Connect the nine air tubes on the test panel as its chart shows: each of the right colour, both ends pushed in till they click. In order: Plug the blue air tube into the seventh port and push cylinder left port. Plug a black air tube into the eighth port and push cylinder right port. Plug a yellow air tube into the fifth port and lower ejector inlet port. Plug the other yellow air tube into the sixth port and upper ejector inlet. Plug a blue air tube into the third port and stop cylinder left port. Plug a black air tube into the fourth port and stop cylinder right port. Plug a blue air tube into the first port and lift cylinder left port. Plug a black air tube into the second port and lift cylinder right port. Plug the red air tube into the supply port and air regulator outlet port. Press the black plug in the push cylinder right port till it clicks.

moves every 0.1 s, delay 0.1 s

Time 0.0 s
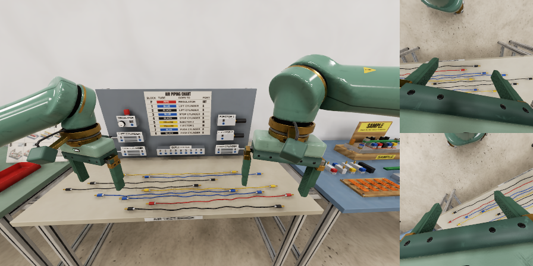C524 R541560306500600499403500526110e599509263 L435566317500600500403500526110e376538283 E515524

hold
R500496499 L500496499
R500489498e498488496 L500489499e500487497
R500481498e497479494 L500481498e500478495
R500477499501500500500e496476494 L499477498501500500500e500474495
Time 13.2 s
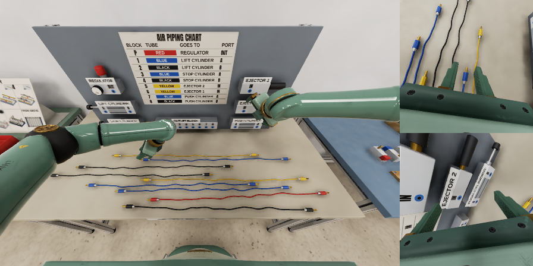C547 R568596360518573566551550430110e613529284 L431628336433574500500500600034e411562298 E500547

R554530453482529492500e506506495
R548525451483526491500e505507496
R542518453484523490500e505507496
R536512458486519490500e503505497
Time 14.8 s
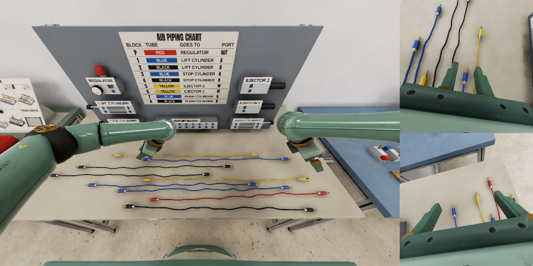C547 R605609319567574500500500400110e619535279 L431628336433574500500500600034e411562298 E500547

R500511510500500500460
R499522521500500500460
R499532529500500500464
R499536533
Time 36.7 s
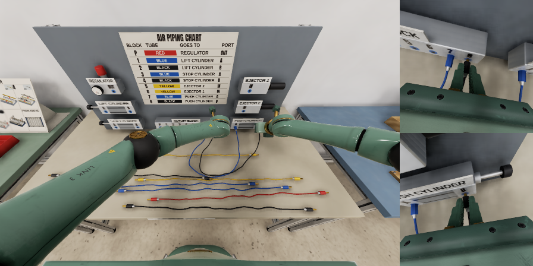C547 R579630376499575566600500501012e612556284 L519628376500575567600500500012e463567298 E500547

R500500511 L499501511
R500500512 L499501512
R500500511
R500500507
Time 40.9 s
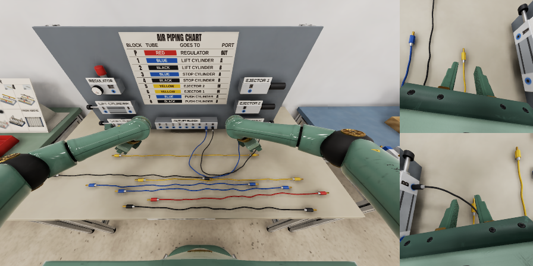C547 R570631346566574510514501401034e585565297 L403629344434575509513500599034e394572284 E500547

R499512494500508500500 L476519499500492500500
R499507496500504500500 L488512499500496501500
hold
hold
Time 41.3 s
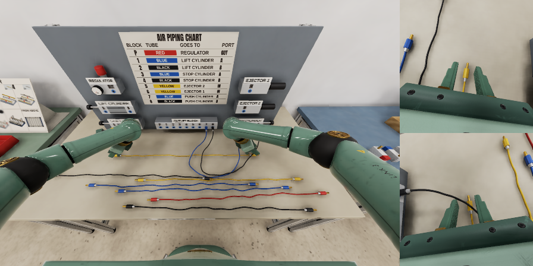C547 R569635344567574502503501400034e582567297 L394635343433574501501500600034e395573283 E500547

hold
hold
hold
R500508499499501501482 L502507502500500500487
R499516499499503501500 L504514505500499500500
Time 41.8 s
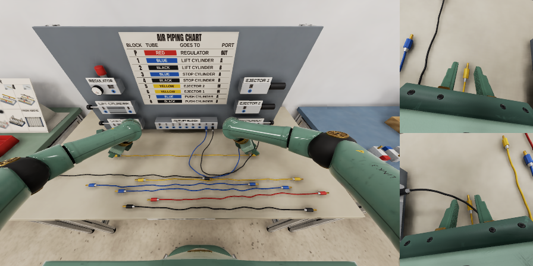C547 R569635344567574502503500400034e581568297 L394636343433574501502500600034e395574284 E500547

R498519499 L504517504
R499516499500502500500 L502516502
R499512498 L500512500
R499509499 L500508500501500499500
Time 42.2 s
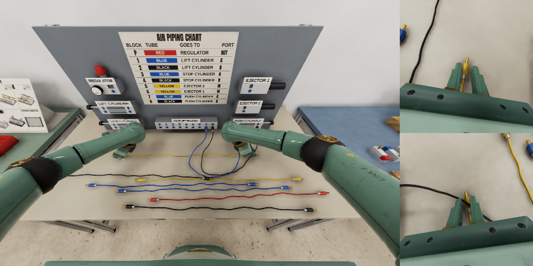C547 R569643344567574499499499400017e577572297 L396643345433574500501500600021e400577285 E500547

R499507499
L501502500
hold
R499505498500500501492 L501502500500500500479
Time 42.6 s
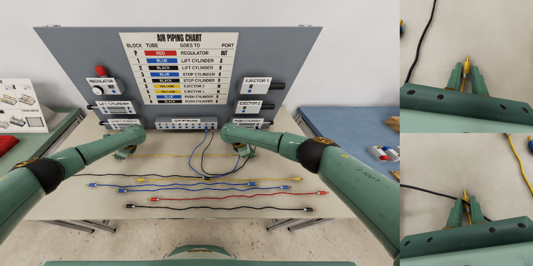C547 R568644344567574500499500400017e576572297 L396644345433574501501500600021e400577285 E500547

R499505499500500501492
R500505498499500501493
R501505498499500501493
R500499498500500501493 L501495500
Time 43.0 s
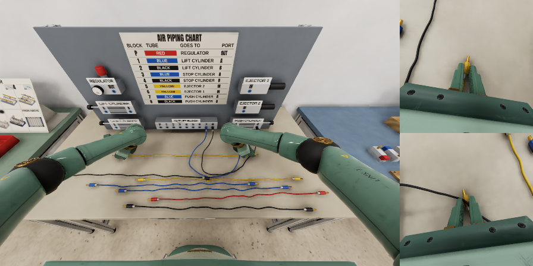C547 R568644344568574500500500400013e576572297 L396644345433574501501499600012e400577285 E500547

R498487498 L503483500
R496476498 L504473500
R495471498 L505471499
R496477499 L503478500
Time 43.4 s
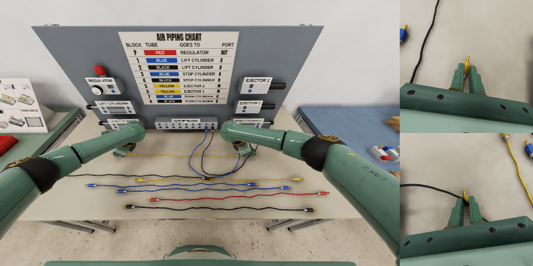C547 R567637343567574500500500400013e580568298 L397636345433575501501499600012e397574285 E500547

R499489500499501500500
L500498500
R500499500500500500500
R500499500
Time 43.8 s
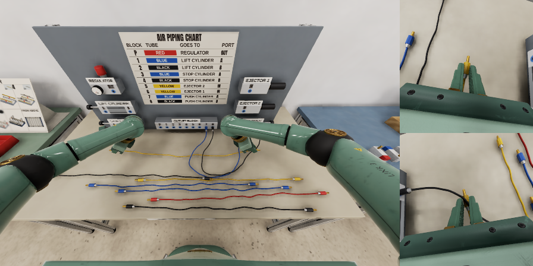C547 R566633343567575499499499400013e580566298 L397632345433574501501500600012e396573285 E500547

hold
hold
R500501499
R504507492
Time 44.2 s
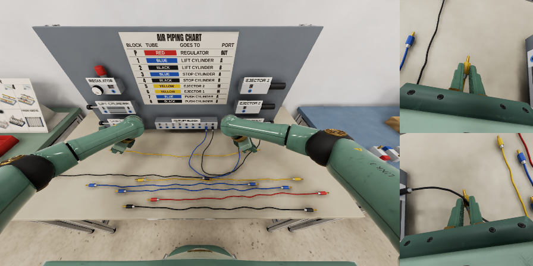C547 R566633343567575499500500400013e580566298 L397632345433574501501500600012e396573285 E500547

R507513487
R507518487
R503521489500500500500
R500518491
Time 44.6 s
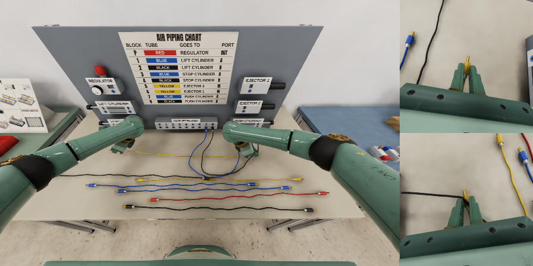C547 R569639340567574502501501400013e583570295 L397633345433575501501500600012e396573284 E500547

R499515491499501501521
R499510492
hold
hold
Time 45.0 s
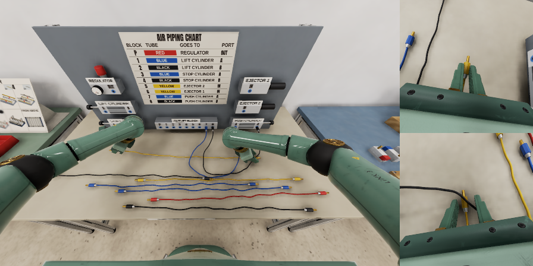C547 R569643338567574501501501400034e582572295 L397632345433575501501500600012e396573285 E500547

R499498500
R500489500
R501480500
R501477500
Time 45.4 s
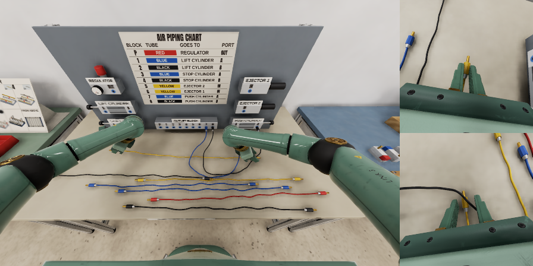C547 R569639338567574501500501400034e584570296 L397632345433574501501500600012e396573285 E500547

R500479500
R500487500
hold
hold
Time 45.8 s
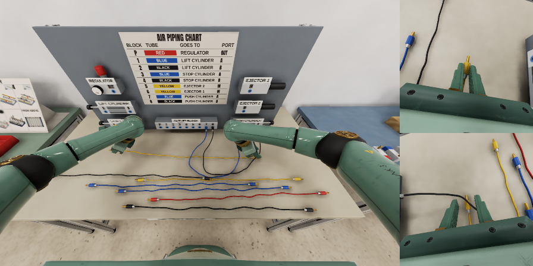C547 R569634338567574501500500400034e586566297 L397633345433575501501500600012e396573285 E500547

hold
hold
hold
hold
R507499500500500500487
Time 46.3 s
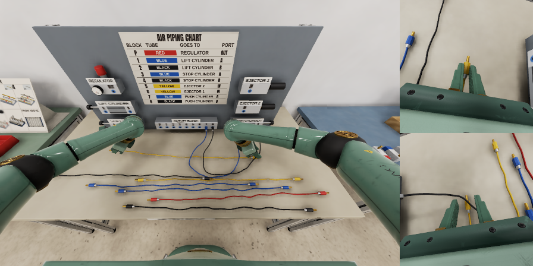C547 R569634338567574500500500400034e585566297 L397633345433575501501500600012e396573285 E500547

R514498500500501500500
R518498500
R519498500500501500500
R520501500500501500500
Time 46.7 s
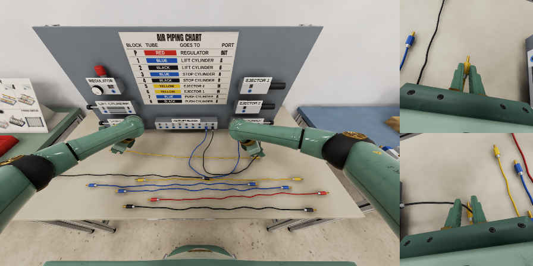C547 R576633339567574500499500400021e590565295 L397632345433575501501500600012e396573285 E500547

R520505500499501500500
R515512500499502500500
R510518500
R504521500
